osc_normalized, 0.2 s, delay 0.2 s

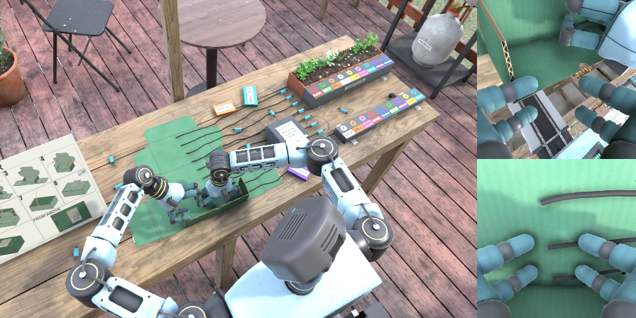R 480 -25 -1, 0 0 -100, 1 -100 0, 40, tips 19 -28 112, 19 28 112, -19 28 112, -19 -28 112. L 431 81 97, -39 -60 -70, 17 -79 58, 36, tips 19 28 112, 19 -24 110, -19 -28 112, -19 28 112. Base. Camera -77 274 1171, 48 -31 -82, -46 -88 7

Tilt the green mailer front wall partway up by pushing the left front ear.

[0.000, 0.000, 0.000, 0.000, 0.000, 0.000, 0.24, 0.000, 0.000, 0.000, 0.000, 0.000, 0.000, 0.000, 0.000, 0.000, 0.000, 0.000, 0.000, 0.147, 0.123, 0.048, 0.044, -0.153, -0.003, 0.27, 0.000, 0.000, 0.000, 0.000, 0.000, 0.000, 0.000, 0.000, 0.000, 0.000, 0.000, 0.000, 0.000, 0.000, 0.000]
